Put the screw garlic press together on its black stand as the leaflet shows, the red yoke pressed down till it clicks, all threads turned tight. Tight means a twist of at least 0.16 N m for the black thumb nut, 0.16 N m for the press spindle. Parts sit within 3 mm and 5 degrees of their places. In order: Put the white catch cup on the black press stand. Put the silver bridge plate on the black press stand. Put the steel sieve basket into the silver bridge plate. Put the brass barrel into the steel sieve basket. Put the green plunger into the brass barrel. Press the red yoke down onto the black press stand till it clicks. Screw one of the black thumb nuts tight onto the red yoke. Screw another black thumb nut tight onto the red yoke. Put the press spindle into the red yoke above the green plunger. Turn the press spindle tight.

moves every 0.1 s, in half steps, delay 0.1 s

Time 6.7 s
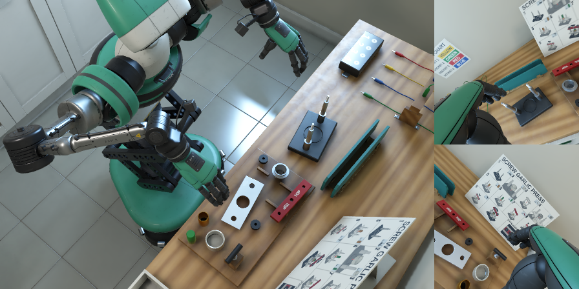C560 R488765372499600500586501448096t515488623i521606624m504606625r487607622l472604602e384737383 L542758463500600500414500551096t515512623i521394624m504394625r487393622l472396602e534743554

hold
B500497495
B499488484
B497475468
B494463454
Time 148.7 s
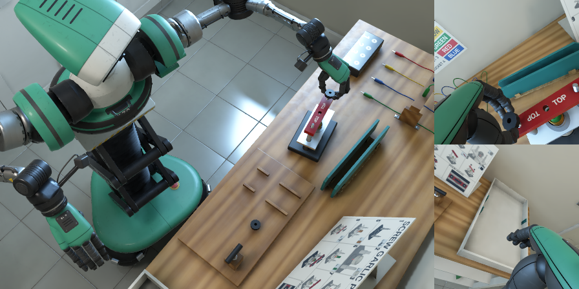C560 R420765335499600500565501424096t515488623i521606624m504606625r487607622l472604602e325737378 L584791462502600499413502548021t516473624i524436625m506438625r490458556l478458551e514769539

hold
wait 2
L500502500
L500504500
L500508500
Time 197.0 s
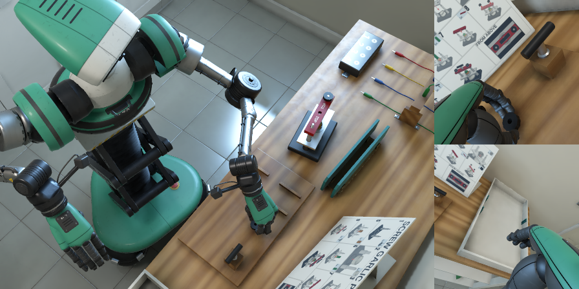C560 R420765335499600500565501424096t515488623i521606624m504606625r487607622l472604602e325737378 L524829368500600500446500584024t515476624i524436626m506438626r490460566l479461559e516801472

L510454517t501486497i499505498m500503497r500500497l501500497
L526438541m500505498
L542436564t501489498i499506499r500500497l501499497
L554440581499502498500t501489497i499507498r500500497
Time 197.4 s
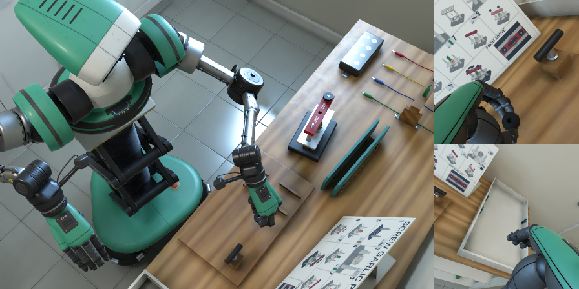C560 R420765335499600500565501424096t515488623i521606624m504606625r487607622l472604602e325737378 L529819375500600500446500584022t515473624i523436625m507437625r490460563l479461556e520798477

L557448588t502488497m499506498l500500498
L558452590r500500497l500500498
L558452590l500500498e518472575
L557452588502502499500e514468575
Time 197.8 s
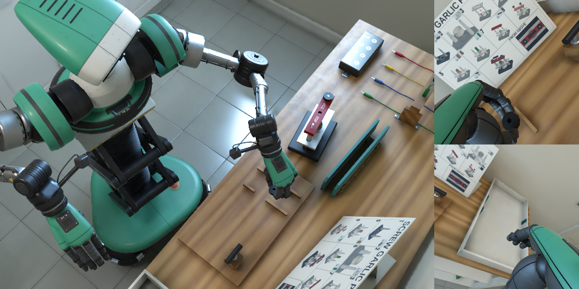C560 R420765335499600500565501424096t515488623i521606624m504606625r487607622l472604602e325737378 L541809393501600499447501585021t515473624i523436625m506438625r490460559l479460553e524794493

L557452588m500505498r500499498l500499498
L558452590
L558454590501502502500
L558452590500502500500t501487497r499499499l500499499
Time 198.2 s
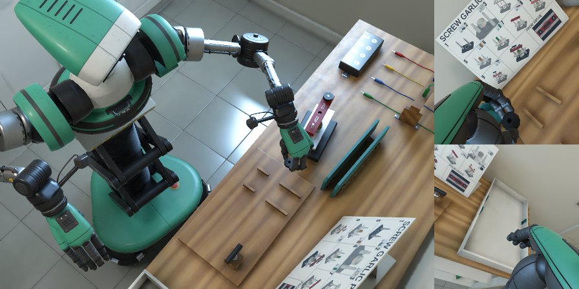C560 R420765335499600500565501424096t515488623i521606624m504606625r487607622l472604602e325737378 L552800411501600499448501585021t515473624i523436625m506438625r490459557l478459552e525788507

L559450587500502500500
L559452587
L556456584500502500500r500499499
L546474573
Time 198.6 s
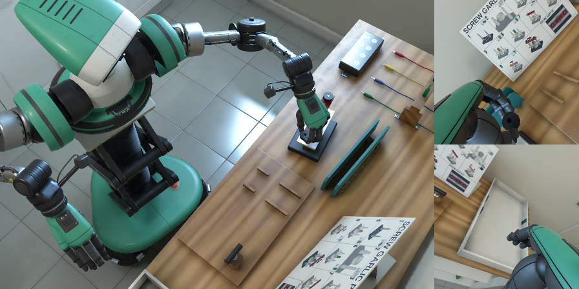C560 R420765335499600500565501424096t515488623i521606624m504606625r487607622l472604602e325737378 L564790428501600499449502586021t515473624i523436625m506438625r490458556l478458551e523782518

L535490554
L520500528
hold
L500500500
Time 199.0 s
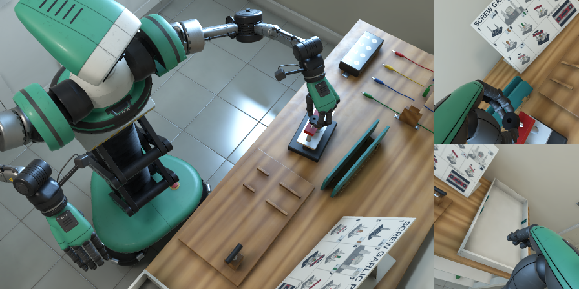C560 R420765335499600500565501424096t515488623i521606624m504606625r487607622l472604602e325737378 L569789435501600499449502586021t515473624i523436625m506438625r490458556l478458551e522781522

hold
hold
L498502501
L497506499
L496510497
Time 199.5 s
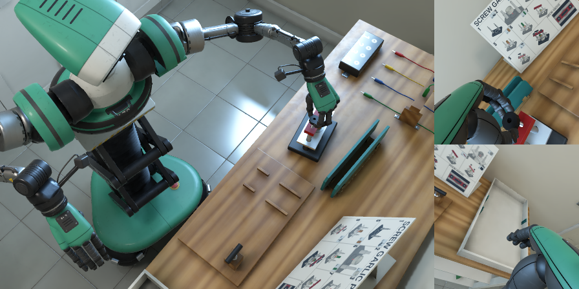C560 R420765335499600500565501424096t515488623i521606624m504606625r487607622l472604602e325737378 L569789435501600499449501586021t515473624i523436625m506438625r490458556l478458551e522780523

L496510497
L497510499
L498510501
L500510500
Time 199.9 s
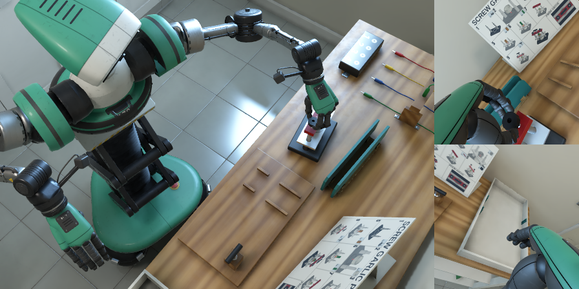C560 R420765335499600500565501424096t515488623i521606624m504606625r487607622l472604602e325737378 L568792435501600499449501586021t515473624i523436625m506438625r490458556l478458551e522781524

L500512500
L500498500
hold
hold
